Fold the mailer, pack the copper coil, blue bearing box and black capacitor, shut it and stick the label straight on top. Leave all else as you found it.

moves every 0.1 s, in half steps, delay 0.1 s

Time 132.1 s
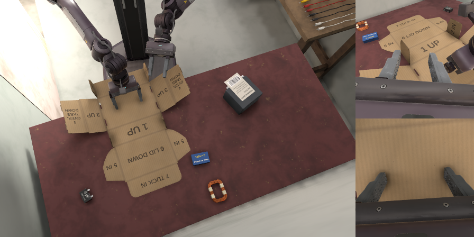C570 R458789370513593465406500465099e393714454 L490752383485536408405522524048e558697481

L517494444484554445500
L518494442479552449509
L518496442473552455500
L515494442470552458508
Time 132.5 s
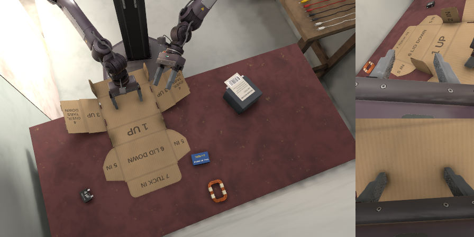C570 R458789370513593465406500465099e393714454 L494750371463533413438561550067e566687474

L517494444469550460500e503468453
L515496445468550459509
L514496447468550459500
L512500450469550460505
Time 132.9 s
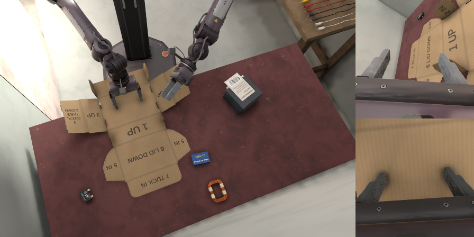C570 R458789370513593465406500465099e393714454 L498749358441529425483587547084e566681464

L508508457468550459500
L500516464467550456500
L494524474468550454500
L489530480467548453503
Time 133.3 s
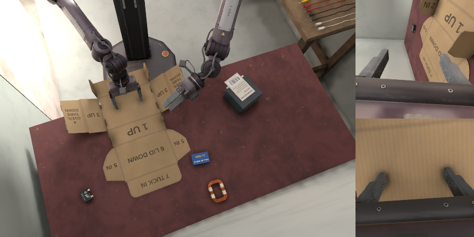C570 R458789370513593465406500465099e393714454 L499750349425535444527594522089e560677450

L485538490465546452500
L481544496465546452500
L479548498465546452500
L478550497465548452500
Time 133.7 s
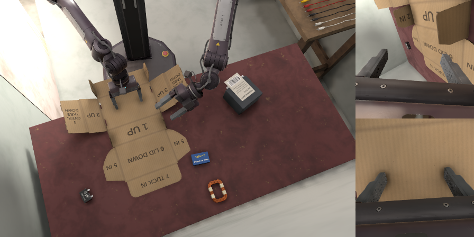C570 R458789370513593465406500465099e393714454 L496759348423550460560578482092e550673438

L478550497464546449500
L479550498464546449500
L481558496467544453500e449506480
L479564495471536461500e446528490
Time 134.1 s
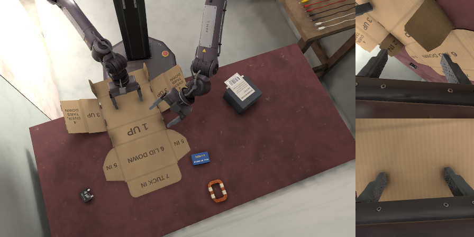C570 R458789370513593465406500465099e393714454 L491769347434569470569541440092e538671430

L482564498484522477500
L489554495
L494534498
hold
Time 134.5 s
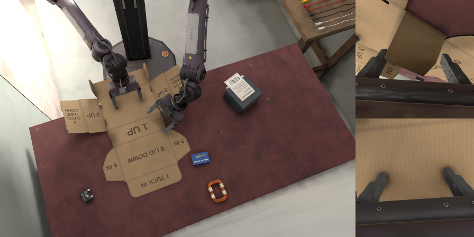C570 R458789370513593465406500465099e393714454 L488782347440575472564525428092e524681430

hold
hold
L495498514496498502500
L490488529494500505500
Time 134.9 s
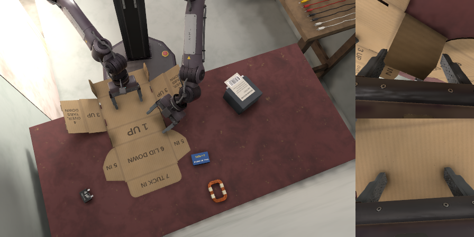C570 R458789370513593465406500465099e393714454 L487782347440574471565525428092e521683431

L490472537490506515500e585468514
L488462543485512521500
L486464553485518526500
L482468558487522530500
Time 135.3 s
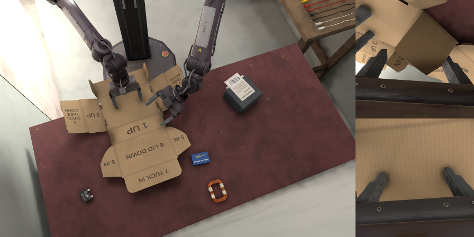C570 R458789370513593465406500465099e393714455 L486774354430564467558523422093e540676433

L482478563489524531500
L482486565490524529500
L481498567494518523500
L481508564499512516500
